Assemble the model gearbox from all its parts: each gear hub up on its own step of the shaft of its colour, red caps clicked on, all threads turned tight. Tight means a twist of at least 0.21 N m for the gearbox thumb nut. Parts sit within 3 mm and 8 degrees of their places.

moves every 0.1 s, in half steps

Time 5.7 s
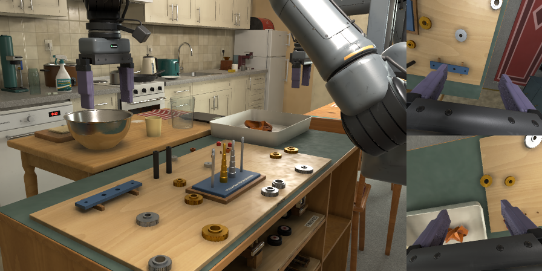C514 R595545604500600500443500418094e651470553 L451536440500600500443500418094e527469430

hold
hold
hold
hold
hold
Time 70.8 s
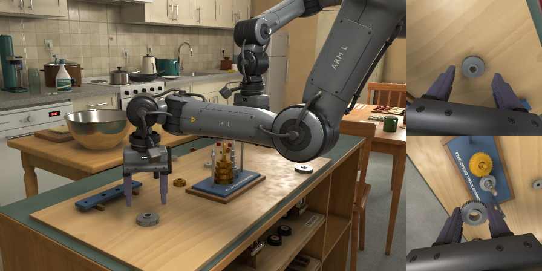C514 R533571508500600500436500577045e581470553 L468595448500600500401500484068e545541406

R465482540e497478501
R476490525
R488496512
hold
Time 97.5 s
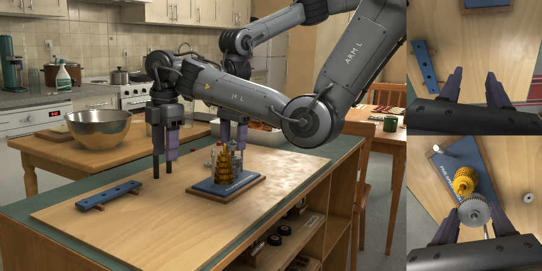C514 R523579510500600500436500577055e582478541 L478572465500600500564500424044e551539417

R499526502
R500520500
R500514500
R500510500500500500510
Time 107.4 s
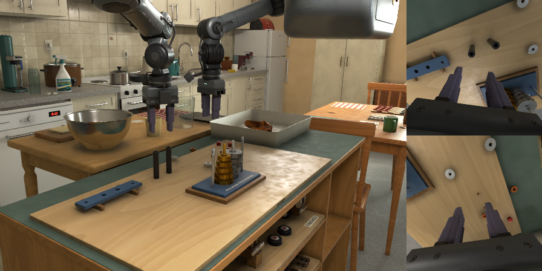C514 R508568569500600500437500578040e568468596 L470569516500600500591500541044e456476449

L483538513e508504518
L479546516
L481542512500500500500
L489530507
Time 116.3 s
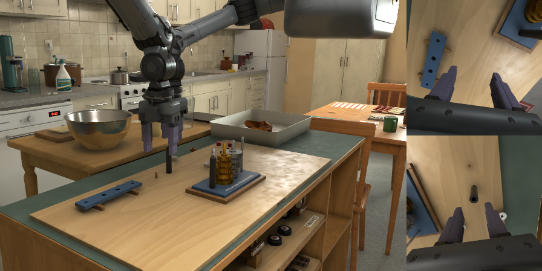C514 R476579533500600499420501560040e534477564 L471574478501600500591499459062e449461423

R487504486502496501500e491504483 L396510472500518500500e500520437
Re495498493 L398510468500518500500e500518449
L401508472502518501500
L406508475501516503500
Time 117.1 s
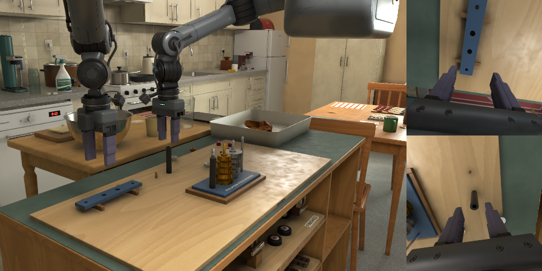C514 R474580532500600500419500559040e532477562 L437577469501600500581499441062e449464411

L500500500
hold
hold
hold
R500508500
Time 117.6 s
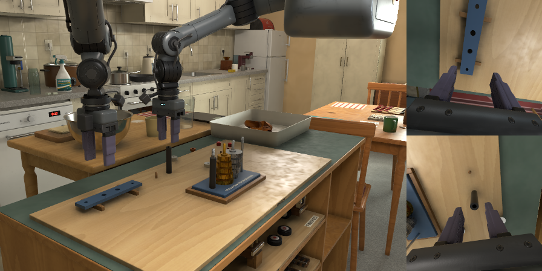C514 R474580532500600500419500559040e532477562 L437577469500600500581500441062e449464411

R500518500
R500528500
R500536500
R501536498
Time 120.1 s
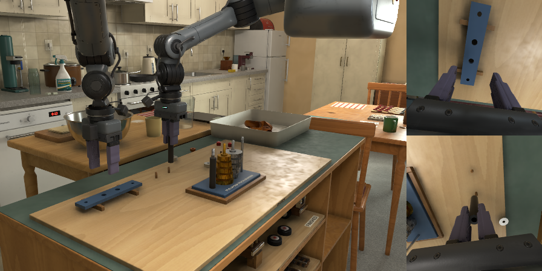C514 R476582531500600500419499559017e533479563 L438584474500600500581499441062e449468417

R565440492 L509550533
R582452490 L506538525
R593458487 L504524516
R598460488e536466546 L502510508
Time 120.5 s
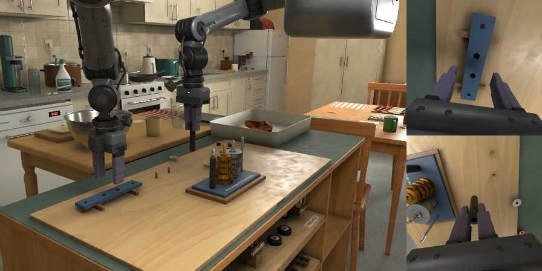C514 R496569529499600500419499559017e542472576 L440593480500600500581499441062e450475425

R599462489e532458540
R599464486e529458533
R599464486e526450527 Le499504497
R597462489e526456522
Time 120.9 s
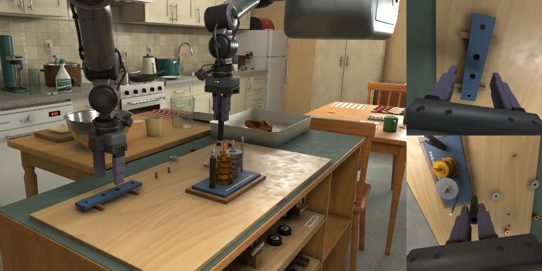C514 R518561526499600500419499559017e549462583 L440593480500600500581500441062e450475424

R590464488e526472522
R573472490e520482517
R552480494e513484510
R530490497e505494503
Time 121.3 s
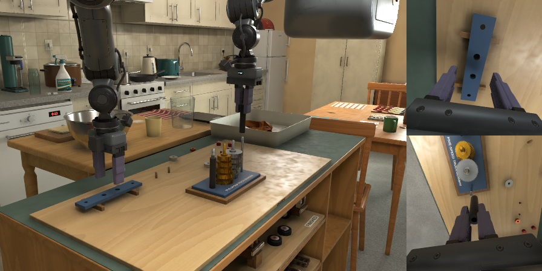C514 R532555524500600500419500559017e553457587 L440593480500600500581500441062e450475424

R513496498
R504498498
hold
hold
hold
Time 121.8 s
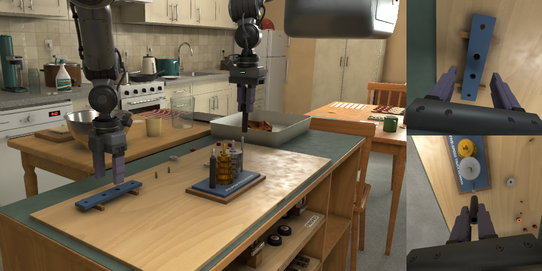C514 R533555523500600500419500559017e554457587 L439593480500600500581500441062e450475425

R498502496
R493504492
R492506490
R493510492
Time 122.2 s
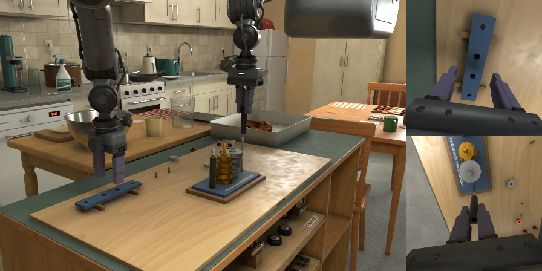C514 R532555522500600500419500559017e552458586 L439593479500600500581500441062e450475425

R496514495
R497516498
R500518500
R500520500
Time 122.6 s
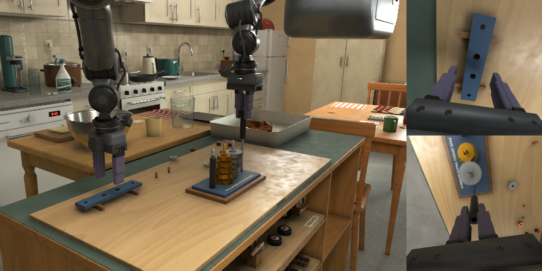C514 R532560521500600500419500559017e551461585 L440593480500600500581500441062e450475425

R500524500
R500534500 L500502500
R500550500 L500508500
R500562500 L500516500
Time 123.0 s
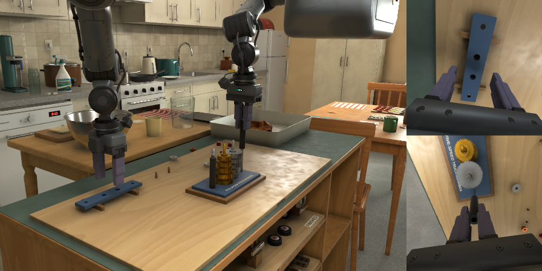C514 R531569521500600500419500559017e550467585 L439594479500600500581500441062e450475425

R500570500 L501526498500498500500
R500570500 L503534499
R500560500 L503536499
R502548501 L502532501
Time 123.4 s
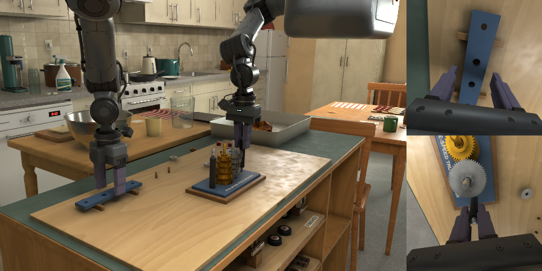C514 R532583521500600500419500559017e550477583 L440602479500600500581499442062e451480427

R500530500 L500522500
R500514500e498504496 L500512500
hold
hold
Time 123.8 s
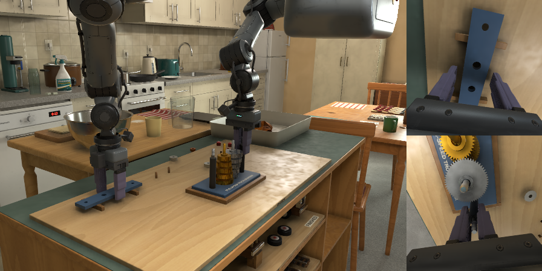C514 R532586521500600500419500559017e550479582 L440604479500600500581500442062e452482428

hold
R500502500500500500511 L499500497500500500465
L498502499
L500502500
hold
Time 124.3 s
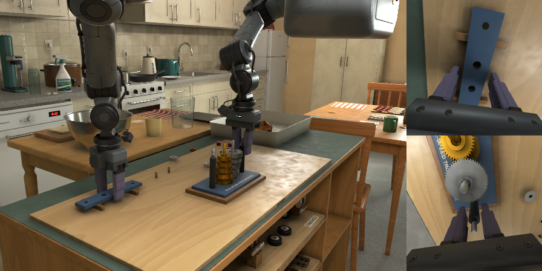C514 R532587521500600500419500559028e550480582 L440604479500600500581500442048e452482428

hold
hold
hold
hold
R500486500 L500490500
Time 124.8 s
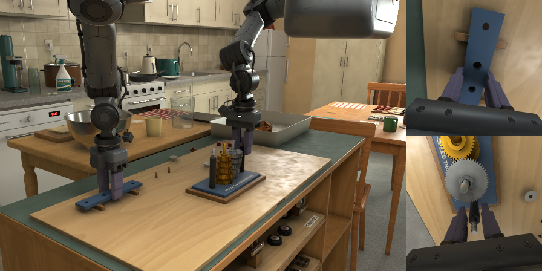C514 R532587521500600500419500559028e550480582 L440604479500600500581500442040e452482428

R500468500 L503480499
R497446505500502500500 L510468503
R494434510500506500512 L522456510
R487444527500514500500 L542456520
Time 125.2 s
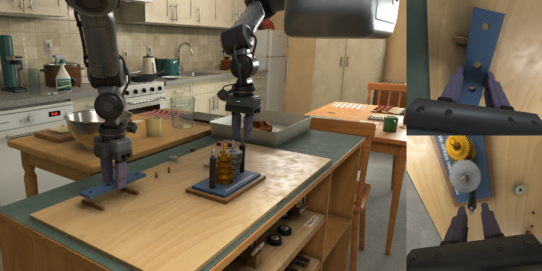C514 R531574523500600500421500561028e551472584 L444596481500600500581500442040e451478426

R480462542500522500500 L559462525
R473482554500530500500 L571468532
R468500562500536500500 L575470534
R467512564500536500500 L575470534
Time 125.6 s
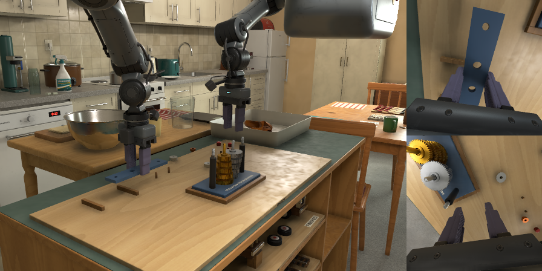C514 R524571536500600500438500579040e558468590 L459589487500600500581500442040e450475428

R468520562500536500500 L576472533
R469524561500536500500 L578472534
R468524562500536500500e516504509 L578472534
R468524562500536500500 L577472535
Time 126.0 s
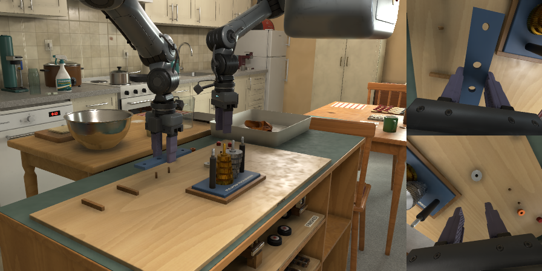C514 R518576548500600500459500591040e563470593 L475584494500600500581500442040e452475436

R468524562502536501500 L575472534
R469526561500536500500 L578472534
R468526562500536500500 L576472533
R468524562502536501500 L575472534
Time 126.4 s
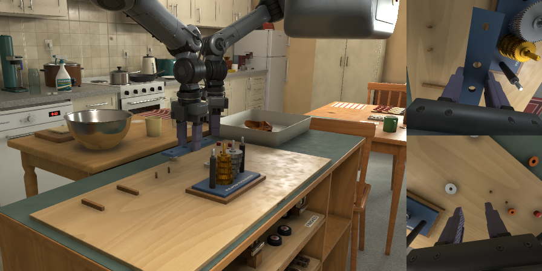C514 R511582564501600500490500599040e565473594 L494577502500600500581500442040e455475448

R469526561502538501500 L576472533
R469526561500536500500 L574472532
R468526562500536500500 L566474529e529480561
R466524561501536503500 L550480522e524466551
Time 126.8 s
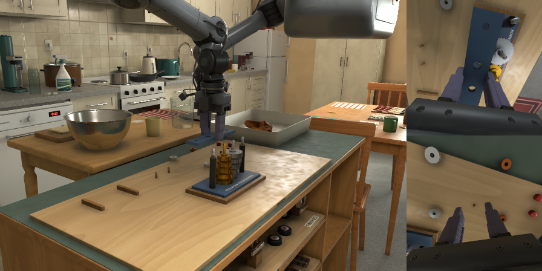C514 R504588577501600500518500598040e563477592 L509571509500600500581500442040e461473461

R466524561501536503500 L533488515e516476532
R469524561500536500500 L518494508
R469524561500536500500 L507496504
R470524559502534501500 L502498501
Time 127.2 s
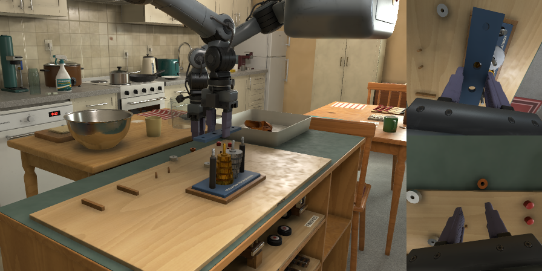C514 R498593590500600500542500591040e559482588 L513570510500600499581500442040e464470466

R471522553502532501500
R477516540500524500500
R487510527500514500500
R494506515502508501500
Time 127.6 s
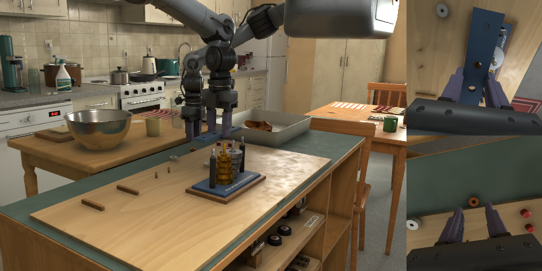C514 R493597599500600500558500581040e553487582 L513570510500600499581500442040e464470466

hold
hold
hold
L505498496
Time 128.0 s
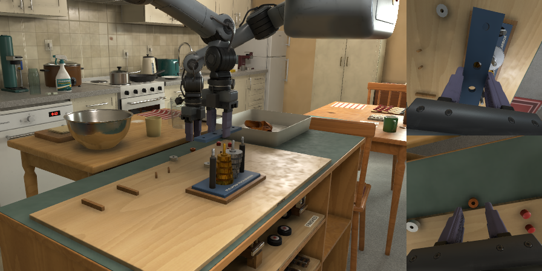C514 R493597599500600500559500581040e553487582 L513570510500600500581499442040e464470466

L512500491
L521502484
L527502481
L524504482
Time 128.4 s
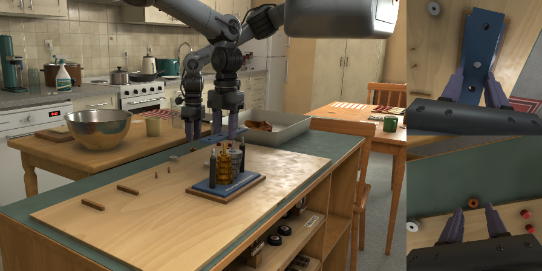C514 R493597599500600500559500581040e553487582 L518570507500600500581500442040e464471467

L518508485500502500500
L510512492
L504516498
L500518500
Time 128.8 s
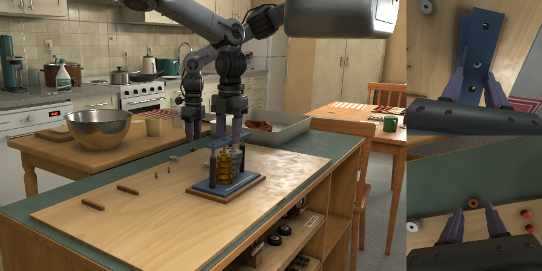C514 R493597599500600500559500581040e553487582 L520574505500600500581500441040e465474467

L500518500
L500518500
L500518500
L500518500
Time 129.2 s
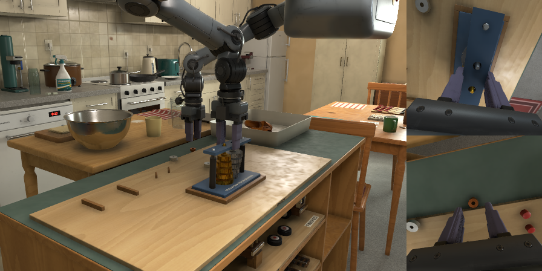C514 R493597599500600500559500581040e553487582 L520578505500600500581499441040e466476467

L500516500
L500512500
L500510500
L500508500
hold
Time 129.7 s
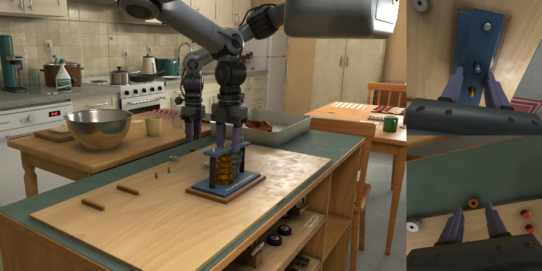C514 R493597599500600500559500581040e553487582 L520580505500600499581499441040e466478468

hold
L500502500
L500498500500500500500
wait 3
L500500500501498498500
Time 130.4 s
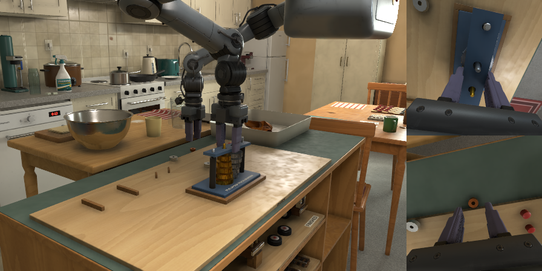C514 R493597599500600500559500581040e553487582 L520580505500600499581499441040e466478468

hold
hold
L501500503
L501500503503500499500
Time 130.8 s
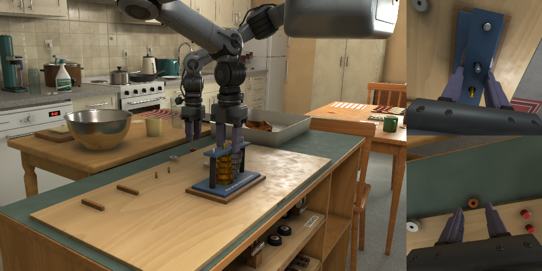C514 R493597599500600500559500581040e553487582 L520580505501600499581499442040e466478467

L499500502
hold
L499500502501500498500
hold
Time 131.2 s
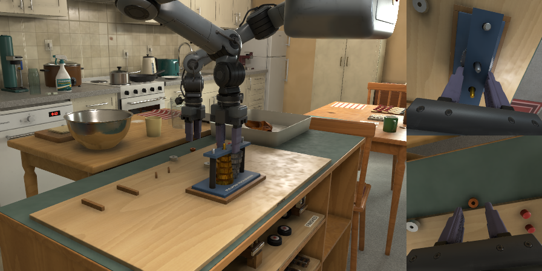C514 R493597599500600500559500581040e553487582 L520580505502600501581499441040e465478466

L500502500503498499500
L500502500504498498500
L499502502
L499502502503500499500
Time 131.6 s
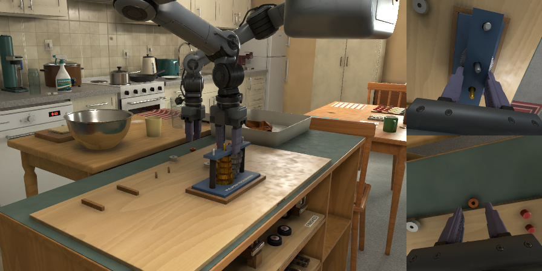C514 R493597599500600500559500581040e553487582 L520581505503600502581499442040e464479465

hold
hold
hold
R500506500 L500502500500500500513
R498516499
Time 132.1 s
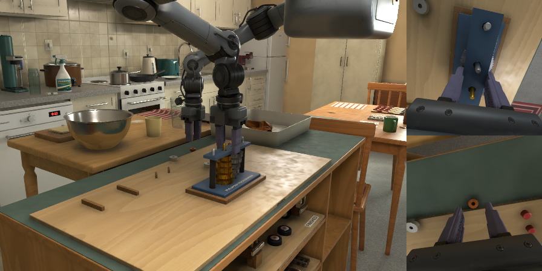C514 R493598599500600500559500581040e553488582 L520581505503600503581499441040e464479465

R499528497 L500504500
R499534497
R498536499
R500532500
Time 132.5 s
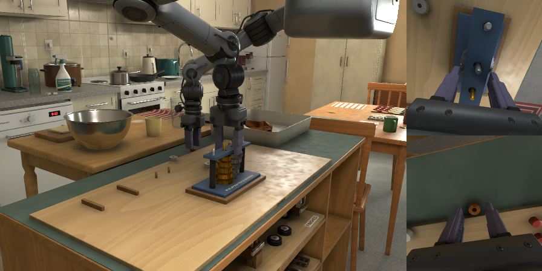C514 R492604599500600500559500581040e550493577 L520581505503600503581499442053e464479465

R500520500
R499512502
hold
hold
